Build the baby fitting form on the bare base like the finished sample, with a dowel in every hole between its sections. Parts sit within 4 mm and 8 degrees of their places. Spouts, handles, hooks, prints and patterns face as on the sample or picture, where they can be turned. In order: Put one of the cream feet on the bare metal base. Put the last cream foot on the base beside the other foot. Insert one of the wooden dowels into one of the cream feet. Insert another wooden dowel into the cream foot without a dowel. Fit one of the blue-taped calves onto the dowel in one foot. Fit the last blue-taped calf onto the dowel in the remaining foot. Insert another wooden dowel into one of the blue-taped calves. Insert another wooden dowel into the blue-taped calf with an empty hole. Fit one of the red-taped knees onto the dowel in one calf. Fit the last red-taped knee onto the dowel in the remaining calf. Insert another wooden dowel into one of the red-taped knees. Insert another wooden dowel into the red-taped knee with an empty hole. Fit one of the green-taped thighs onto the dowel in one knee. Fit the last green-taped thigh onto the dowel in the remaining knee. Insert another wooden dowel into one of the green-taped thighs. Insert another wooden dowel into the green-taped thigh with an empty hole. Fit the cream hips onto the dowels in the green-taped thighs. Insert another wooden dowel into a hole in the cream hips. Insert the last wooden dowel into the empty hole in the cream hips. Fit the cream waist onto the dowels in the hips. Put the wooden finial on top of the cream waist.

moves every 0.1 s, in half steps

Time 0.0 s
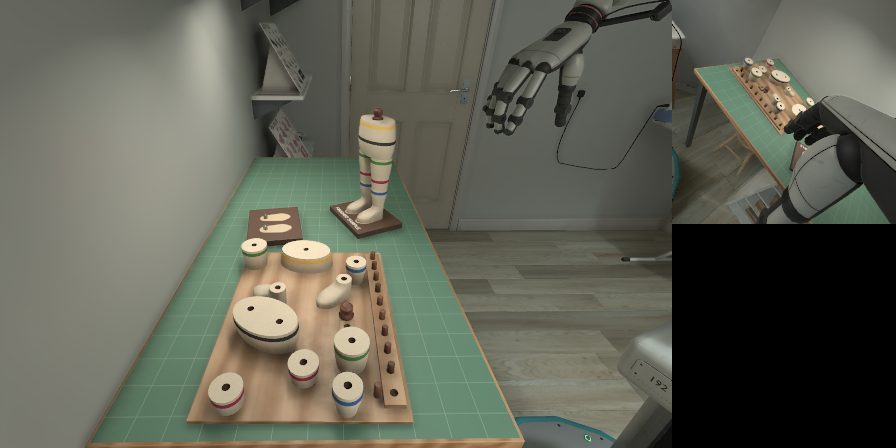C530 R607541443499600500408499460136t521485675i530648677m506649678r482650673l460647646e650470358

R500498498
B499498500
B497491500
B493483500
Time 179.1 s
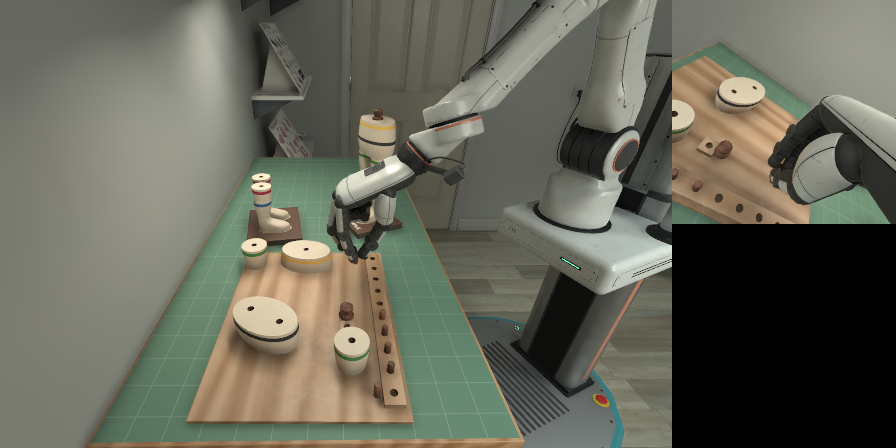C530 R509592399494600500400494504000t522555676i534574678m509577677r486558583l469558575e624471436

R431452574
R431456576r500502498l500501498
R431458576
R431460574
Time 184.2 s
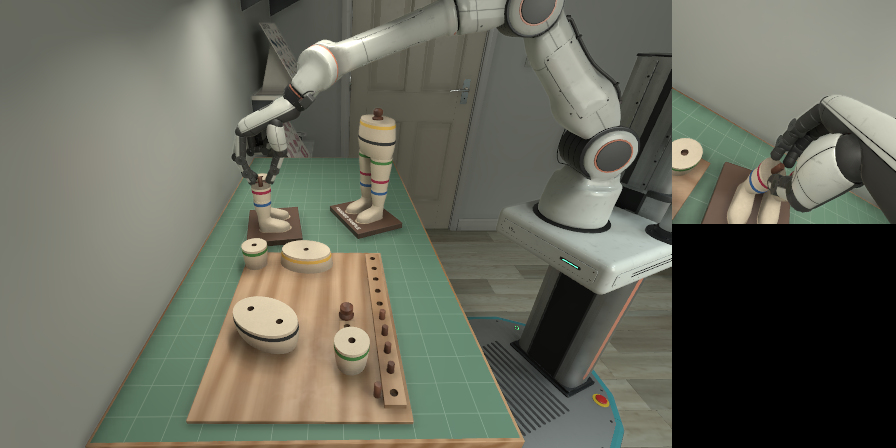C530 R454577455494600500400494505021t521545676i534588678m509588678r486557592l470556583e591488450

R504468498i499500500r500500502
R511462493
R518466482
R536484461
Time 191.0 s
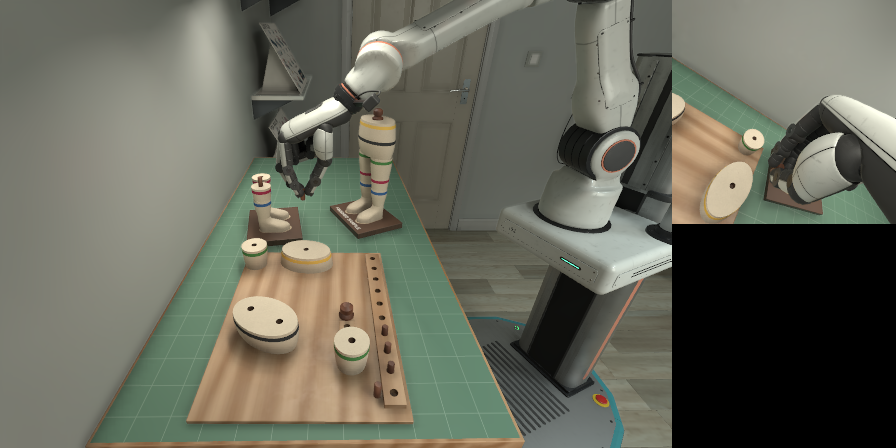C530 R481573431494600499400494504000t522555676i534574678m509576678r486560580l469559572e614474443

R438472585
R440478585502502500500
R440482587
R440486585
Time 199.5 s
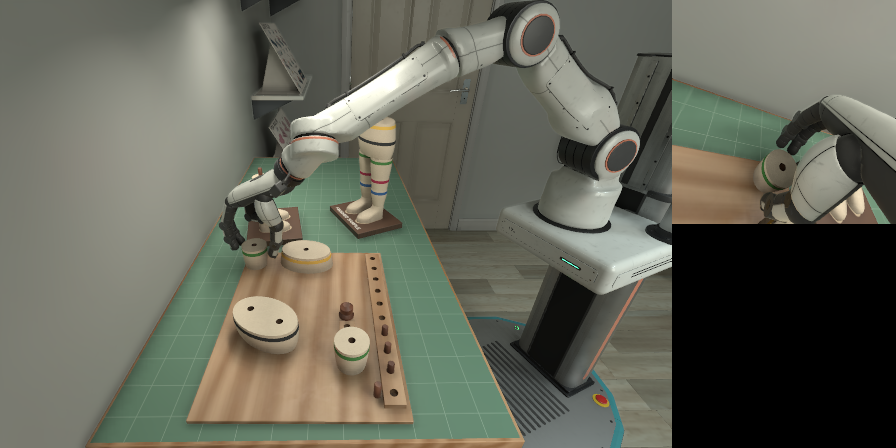C530 R454606420496600502407496536071t521520677i533613678m509613678r486557593l470555585e582499431

R502498500500498500500
Ri500495500m500495500
R502498502t500504500i500495500m500495500
Rt500504500i500495500m500495500
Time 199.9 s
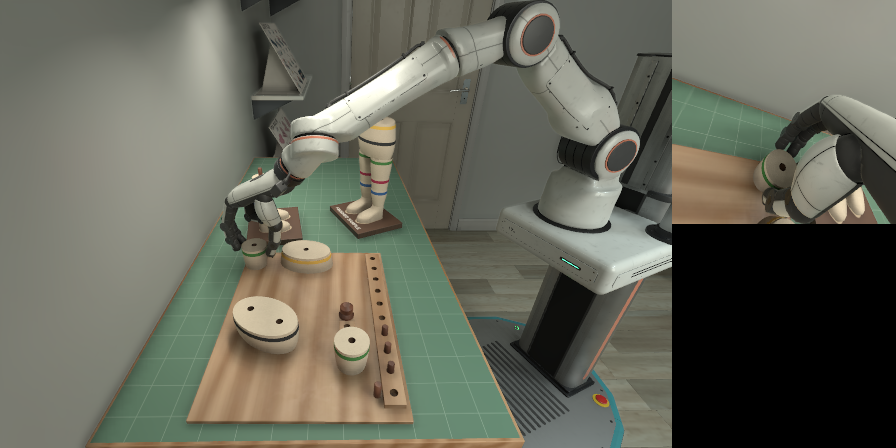C530 R454606420496600502407496536058t521527677i533607678m509607678r486557593l470555585e582499431

Rt500504500i500495500m500495500
Rt500504500i500495500m500495500
Rt500499500i500499500m500495500
Rt501504499i500498499m500499499
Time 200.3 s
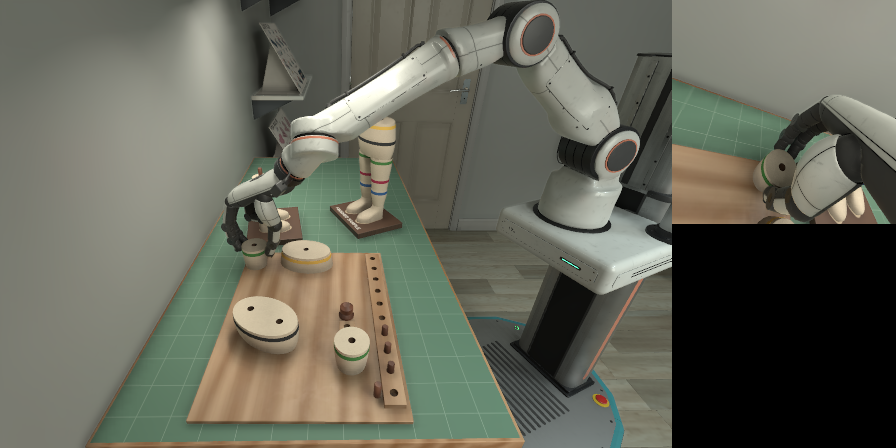C530 R454606420496600502407496536052t521529677i534602678m509602678r486557593l470555585e582499431

R502496500t501511498i500496499m500497499r500501497l500501497
R502480500t501518497i499493499m500495498r500500496l501500496
R502460504t501518497i499491499m500492498r500500496l501501496
R501430514i499490498m500491497r500500496l501501496
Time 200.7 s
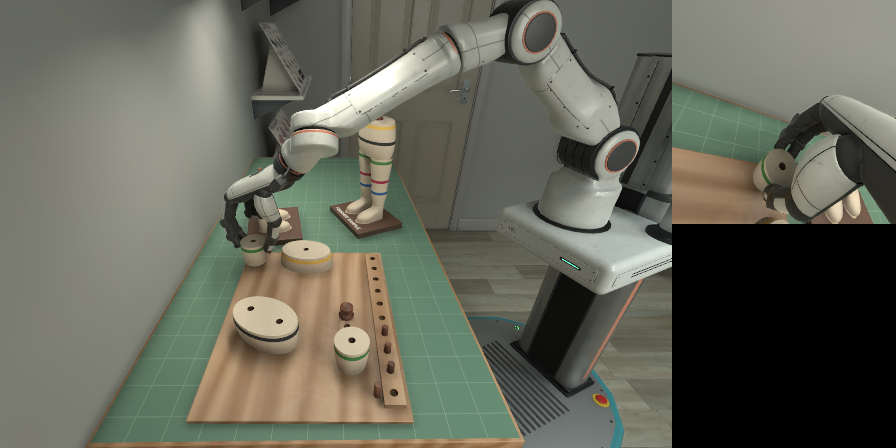C530 R454602421496600502407496536049t521531677i534602678m509602678r486557590l470556581e583498432

R502410526500496500500t501517497r500500496l501501496
R503400538500492500500i499490498r500501496
R502400548500488500500t501518496m500492498r499501496l500501497
R501404558500482498500r499501496l500500497
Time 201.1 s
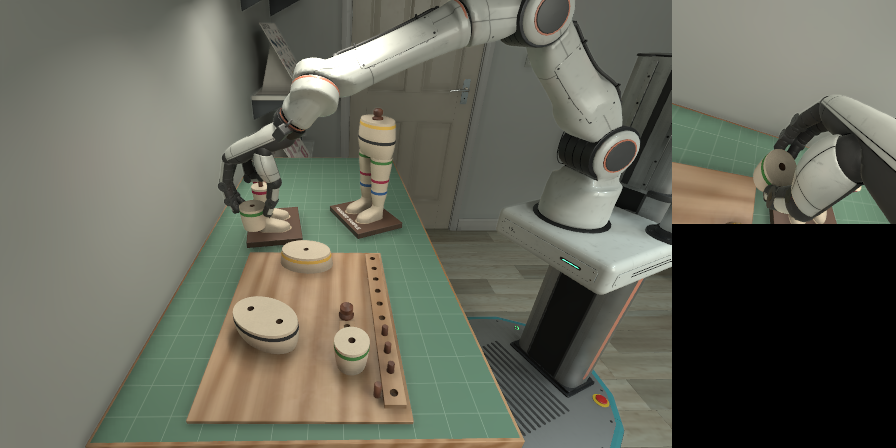C530 R454582428496600502405495530049t521531677i534601678m509601677r486558585l470557577e589491437

R500404566500478498500r499501496l500501497
R500408572498478500500
R501412574498478500500r500502498l500501498
R501424576500480500500
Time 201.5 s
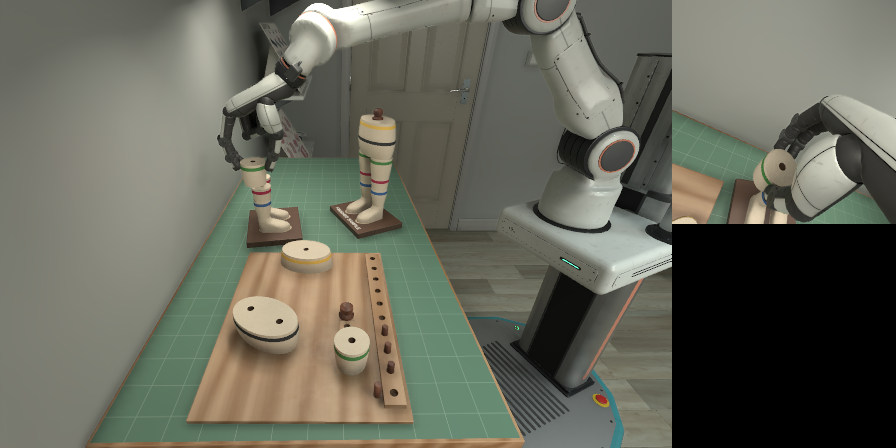C530 R454561443496600500401496514049t521531677i534601678m509601678r486559581l469558574e593486445

R499436574500484500500r500502498l500501498
R501458560500490500500
R502480542
R502494520500498500500
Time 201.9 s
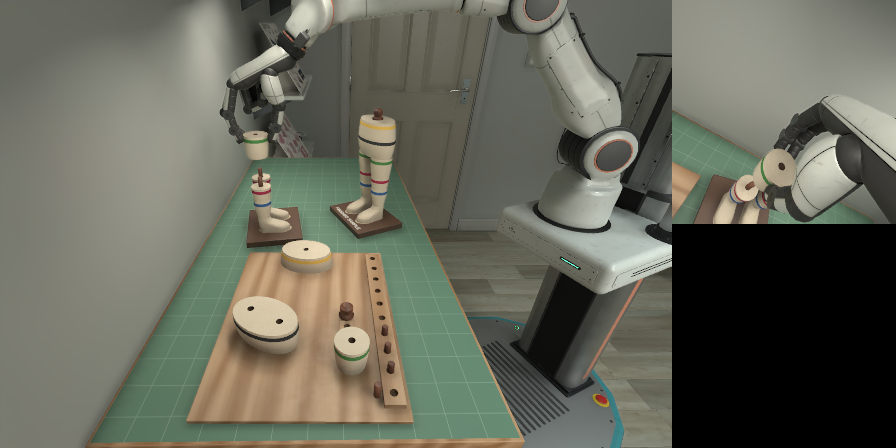C530 R454552456496600500400496505049t521531676i534601678m509601678r486560579l469559572e593487450

hold
hold
hold
hold
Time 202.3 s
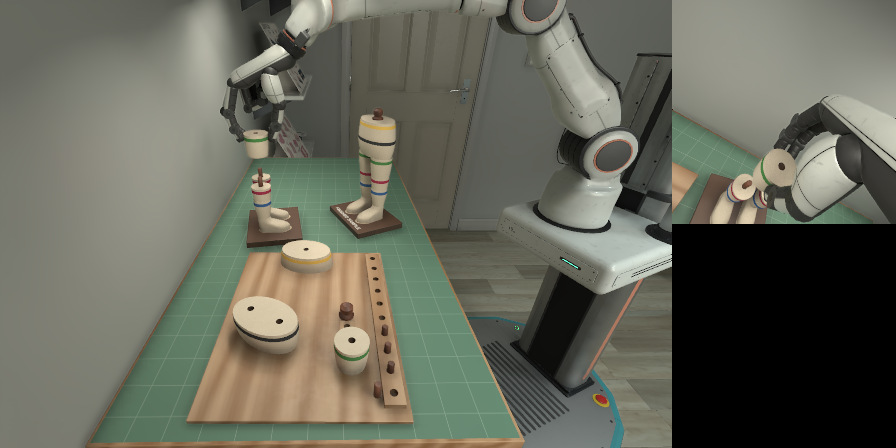C530 R453552457496600500400496505049t521531676i534601678m509601678r486560579l469559572e593487451

R504510496t503518496r499501500
R505522492
R503538492498500500500
R503546494496500500500
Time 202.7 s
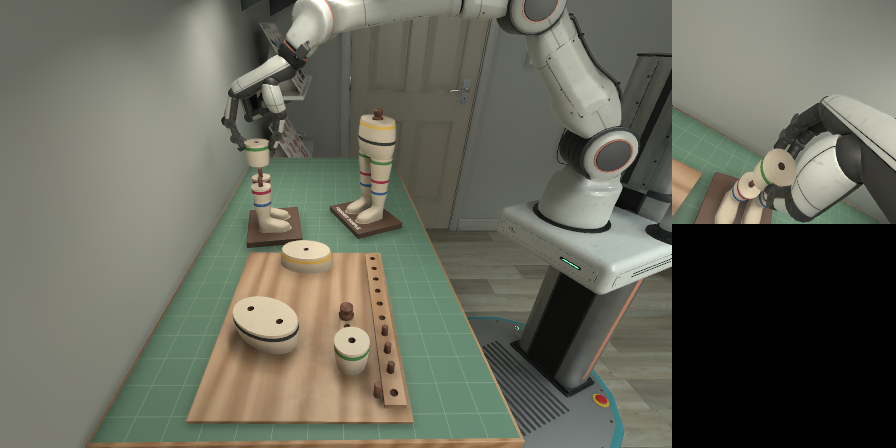C530 R454559456496600499400496505049t521531676i534602678m509601678r485561579l469559572e593487451

R502544498496500500500
R502530498
R502512500
hold
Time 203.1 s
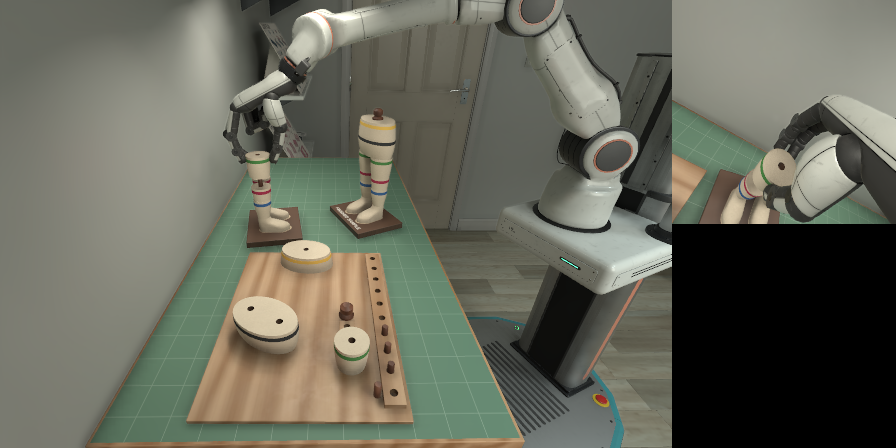C530 R454564456496600497400496505049t522531676i534602678m509601678r485561579l469559572e592488451

R504496500
hold
hold
R502500498
R502502498
